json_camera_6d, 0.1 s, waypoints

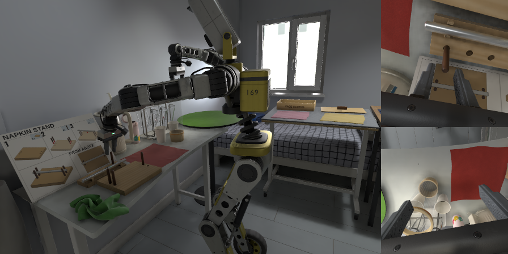R -69 -220 1267, 7 96 28, -38 28 -88, 110. L -402 119 1116, -14 91 40, -55 27 -79, 32. Base. Camera 1240, -7 -96 -28
{"right": {"position": [-0.069, -0.220, 1.267], "rotation": [0.921, 0.046, -0.386, -0.383, 0.279, -0.881], "gripper": 0.110}, "left": {"position": [-0.402, 0.119, 1.116], "rotation": [0.824, 0.328, -0.462, -0.549, 0.267, -0.792], "gripper": 0.032}, "base": [0.000, 0.000, 0.000]}

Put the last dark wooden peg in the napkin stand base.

{"right": {"position": [-0.069, -0.220, 1.267], "rotation": [0.921, 0.046, -0.386, -0.383, 0.279, -0.881], "gripper": 0.110}, "left": {"position": [-0.400, 0.140, 1.122], "rotation": [0.828, 0.327, -0.456, -0.543, 0.267, -0.796], "gripper": 0.032}, "base": [0.000, 0.000, 0.000]}
